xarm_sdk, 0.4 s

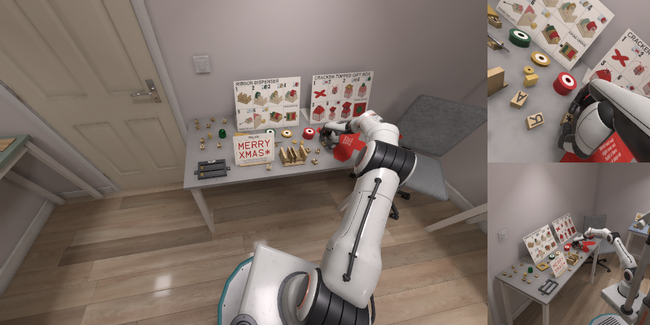R 864 -48 13, 1 1 -100, 83 55 1, 10, tips 24 44 154, 25 90 156, 9 62 101, -14 57 90, -30 56 81. Base. Camera 15 181 722, 60 21 -77, 33 -95 0
arm.set_servo_cartesian([863.9, -47.7, 13.3, 179.4, -0.2, 123.5])
arm.set_gripper_position(64)
arm.move_thumb(24.4, 44.1, 153.8)
arm.move_index(24.8, 89.8, 155.6)
arm.move_middle(8.8, 61.7, 100.5)
arm.move_ring(-14.0, 56.9, 90.3)
arm.move_little(-30.0, 55.9, 81.4)
base.move(0.0, 0.0, 0.0)

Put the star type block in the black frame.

arm.set_servo_cartesian([844.8, -25.9, 52.4, 178.6, -0.8, 122.3])
arm.set_gripper_position(0)
arm.move_thumb(25.5, 50.7, 152.0)
arm.move_index(25.8, 83.3, 153.6)
arm.move_middle(8.8, 61.7, 93.8)
arm.move_ring(-13.8, 57.8, 83.7)
arm.move_little(-29.7, 57.8, 75.9)
